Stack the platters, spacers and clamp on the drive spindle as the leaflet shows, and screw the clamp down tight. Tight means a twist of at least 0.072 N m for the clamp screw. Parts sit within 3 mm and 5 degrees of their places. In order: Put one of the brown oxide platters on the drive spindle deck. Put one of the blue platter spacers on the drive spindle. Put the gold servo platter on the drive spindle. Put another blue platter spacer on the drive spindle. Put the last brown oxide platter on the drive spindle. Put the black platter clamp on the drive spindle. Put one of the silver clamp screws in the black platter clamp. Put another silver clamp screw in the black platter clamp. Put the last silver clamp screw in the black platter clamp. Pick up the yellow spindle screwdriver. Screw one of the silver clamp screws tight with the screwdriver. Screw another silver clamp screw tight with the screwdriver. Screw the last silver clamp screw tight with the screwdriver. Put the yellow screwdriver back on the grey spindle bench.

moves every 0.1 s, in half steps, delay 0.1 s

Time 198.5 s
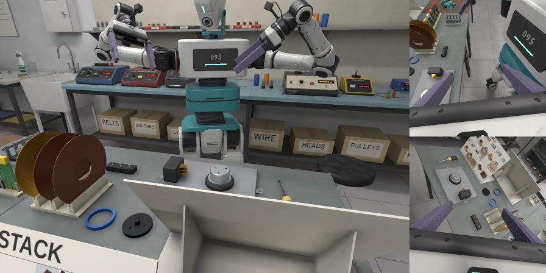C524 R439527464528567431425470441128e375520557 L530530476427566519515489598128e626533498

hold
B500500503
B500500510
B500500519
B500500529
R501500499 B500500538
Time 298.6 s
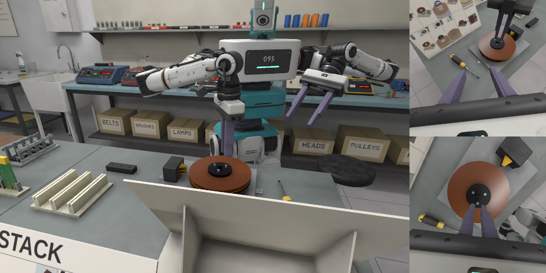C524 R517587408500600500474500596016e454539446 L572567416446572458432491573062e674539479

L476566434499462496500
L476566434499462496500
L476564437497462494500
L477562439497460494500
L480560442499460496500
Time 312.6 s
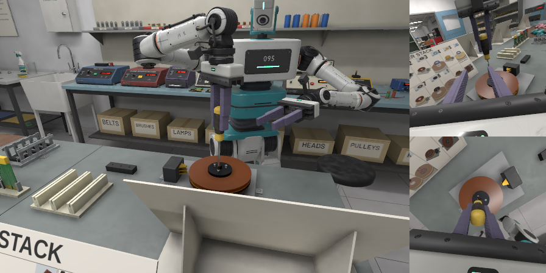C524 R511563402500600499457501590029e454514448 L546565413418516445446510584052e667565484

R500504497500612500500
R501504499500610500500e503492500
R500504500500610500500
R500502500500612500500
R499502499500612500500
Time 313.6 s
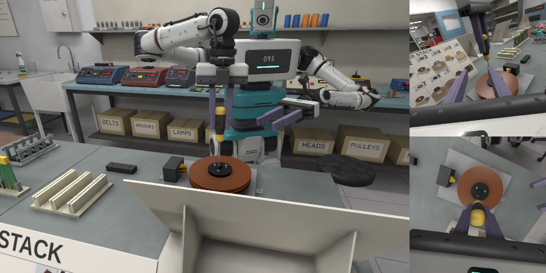C524 R511563401499600500599502488029e455511448 L546565413418516445446510584052e667565484

R500502500500612500500
R500502500499612499500e497490506
R500502500499610499500
R500502500500610497500
R500502500500602497500
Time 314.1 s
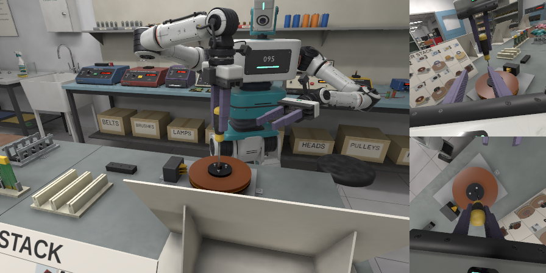C524 R510563401499600501538501407029e454508449 L546565413418516445446510584052e667565484

R500502500500564500500
R501502501500522500500
hold
R500502500
R501502499501490499500
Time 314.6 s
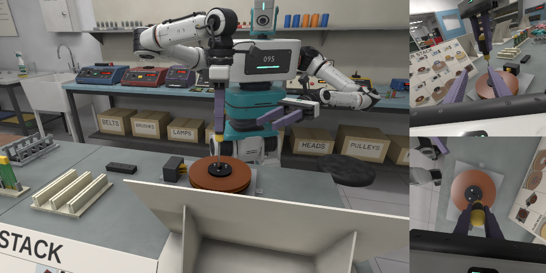C524 R510563402500600501488501401029e454508449 L546565413418516445446510584052e667565484

R501494499501448499500e501494501
R501488499500404500500
R500488500499386499500
R499496499500384500500
R499500499501384501500e502506496
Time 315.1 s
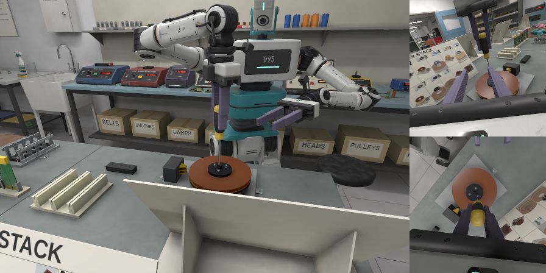C524 R510562401500600501547501412029e454508449 L546565413418516445446510584052e667565484

R501500499501384501500
R503498500500384500500
R500500500500384500500e500502500
R500500500500384500500
R500498500500382500500
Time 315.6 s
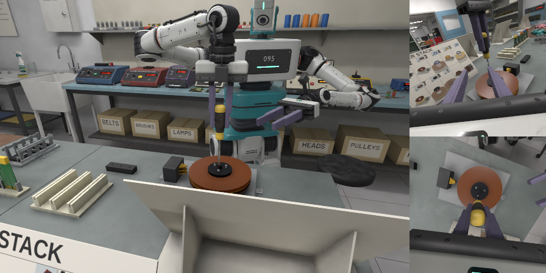C524 R510562401499600500600501504029e455510448 L546565413418516445446510584052e667565484

R500500500499382501500
R500500500499384501500e496506501
R501500501500384500500
R501500501500384500500
R500502500500382500500e500502500
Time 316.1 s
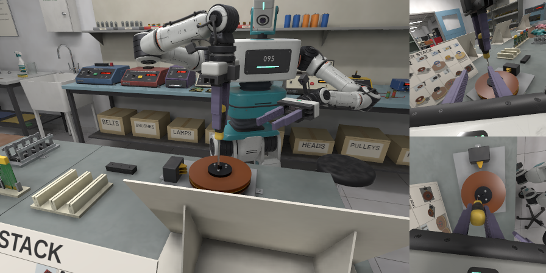C524 R511561401499600499540501592029e454512447 L546565413418516445446510584052e667565484

R500502500500382500500
R500502500500384500500
R499504501499384501500
R499504501499384501500e496506501
R500502500500382500500
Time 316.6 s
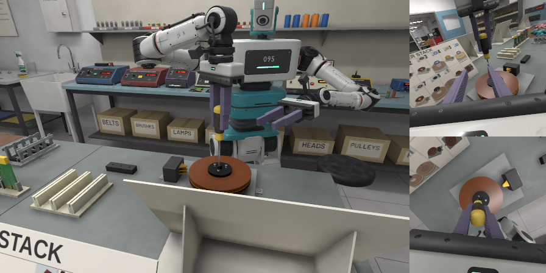C524 R511562401500600499434501575029e453515447 L546565413418516445446510584052e667565484

R500504500500382500500
R500508500500400500500e501504499
R500508500500484500500
R501504499499572499500
R501504499499610499500
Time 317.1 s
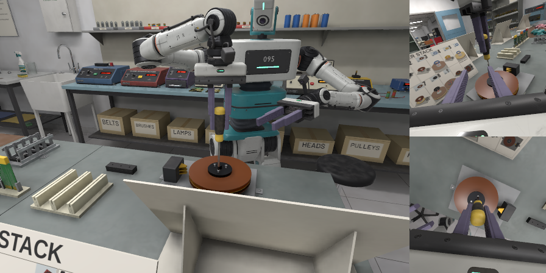C524 R510563402501600500400501506029e453516447 L546565413418516445446510584052e667565484

R501504499499618499500e497494503
R501504499500620500500
R500504497500620500500
R500504497500618500500e501492501
R500504497497618500500
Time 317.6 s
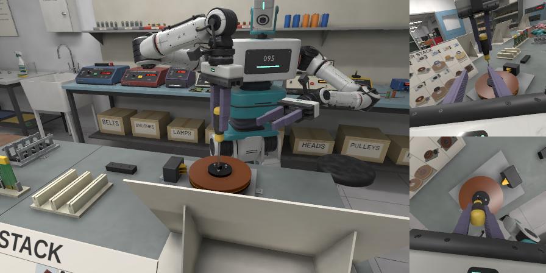C524 R511563402500600499459501591029e454515447 L546565413418516445446510584052e667565484

R500504497497618500500
R500504497500618500500e501492501
R500504497500618500500
R499504499500618500500
R499504499500620500500e500492503
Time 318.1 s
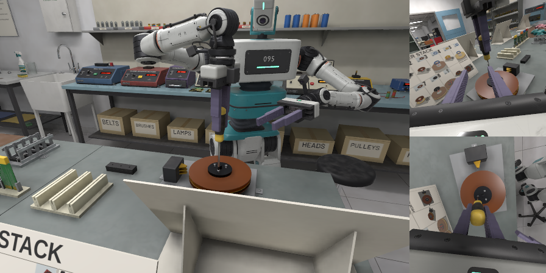C524 R511563401499600500564501577029e454512447 L546565413418516445446510584052e667565484

R499504499500620500500
R500504500499618501500
R500504500500618500500e498490504
R499504499499618499500
R499504499499618499500
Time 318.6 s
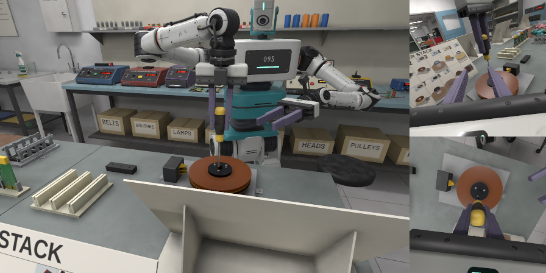C524 R510563401499600501597501475029e455510448 L546565413418516445446510584052e667565484

R500504500500618500500
R500504500500618500500e497492506
R500504500499618499500
R500504500499610499500
R500504500499570499500
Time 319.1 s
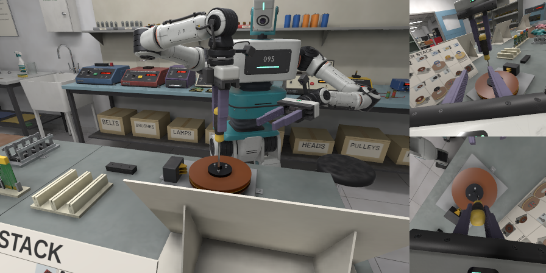C524 R510563401500600501519501402029e454509449 L546565413418516445446510584052e667565484

hold
hold
hold
R500496497500450500500
R500488497500400500500e503498497
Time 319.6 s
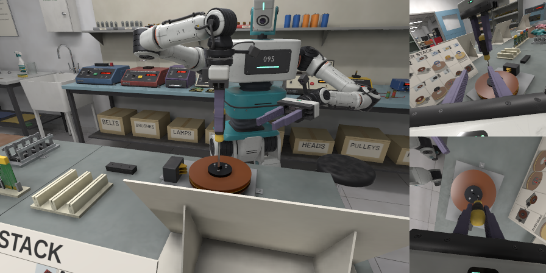C524 R510563402500600501489501401029e454508449 L546565413418516445446510584052e667565484

R500488497500386500500e503498497
R500494500500384500500e503502497
R500500500500382500500
R500500500500384500500
R500500500501384501500e503502497
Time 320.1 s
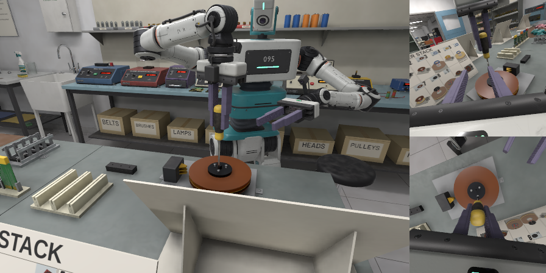C524 R510562401500600501581501441029e454510448 L546565413418516445446510584052e667565484

R500500500500382503500
R503498500499384501500
R501500501500384500500
R500500500500382500500e497504500
R500500500500382500500
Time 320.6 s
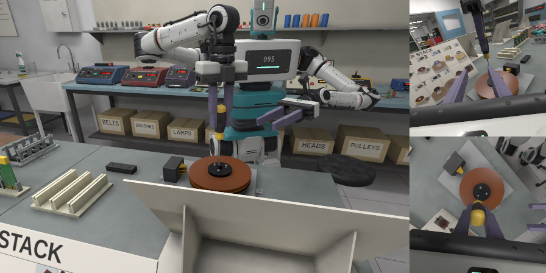C524 R510562401499600500588501547029e455512447 L546565413418516445446510584052e667565484

R501498501500384500500
R500500500500384500500
R500502500499384501500e500502500
R500504500499384501500
R500502500500382500500
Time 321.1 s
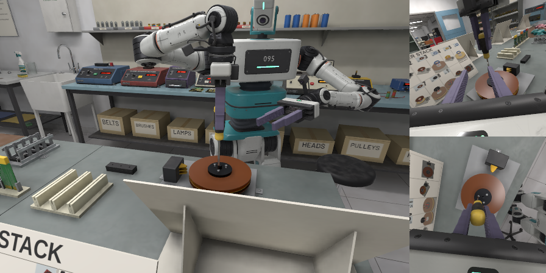C524 R510562401500600499496501600029e454513447 L546565413418516445446510584052e667565484

R499504501500382500500e497508500
R499504501500384500500
R501502501500384500500
R500504500500384500500e501502499
R500506500500400500500
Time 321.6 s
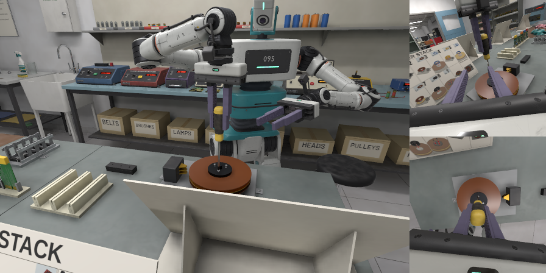C524 R510563401501600499408501539029e453516447 L546565413418516445446510584052e667565484

R501506499497482500500
R501504499497570500500
R500504497499610499500
R500504497499618499500e496494504
R500504497499620499500
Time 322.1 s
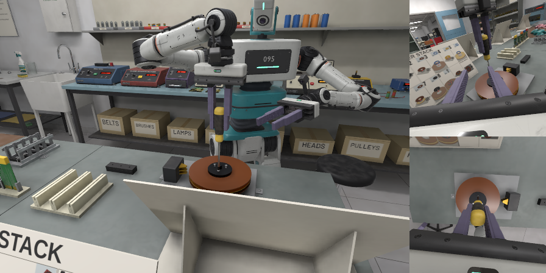C524 R510563402501600499411501545029e453516447 L546565413418516445446510584052e667565484

R500504497500620500500
R500504497500618500500e501492501
R500504497499618501500
R500504497499620501500
R500504497497620500500e501492501
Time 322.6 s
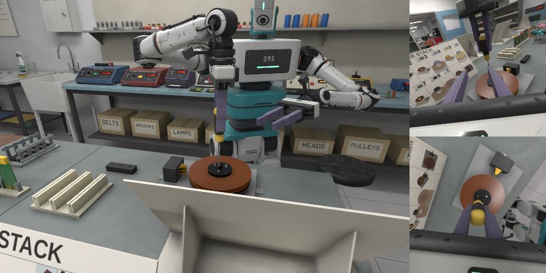C524 R511563401500600499502501600029e454514447 L546565413418516445446510584052e667565484

R499504499497618500500
R499504499499618499500
R499504499500618500500e503490500
R500504497500618500500
R499504499500618500500
